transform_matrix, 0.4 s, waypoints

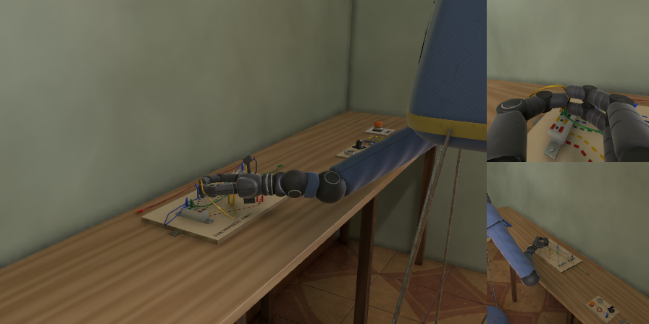R 755 -15 103, 90 42 -9, 41 -90 -17, 0, tips 0 -12 158, 15 6 159, -15 7 160. Base. Camera -66 1033 604, 52 -80 -31, -84 -54 0
matrix: 0.148 0.406 0.902 0.755 -0.117 -0.898 0.424 -0.015 0.982 -0.169 -0.085 0.103; gripper: 0.000; thumb: 0.000 -0.012 0.158; index: 0.015 0.006 0.159; middle: -0.015 0.007 0.160
base: 0.000 0.000 0.000

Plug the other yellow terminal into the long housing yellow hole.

matrix: -0.119 0.475 0.872 0.750 0.375 -0.792 0.482 -0.001 0.919 0.384 -0.084 0.099; thumb: 0.000 -0.009 0.157; index: 0.015 0.005 0.158; middle: -0.015 0.005 0.159
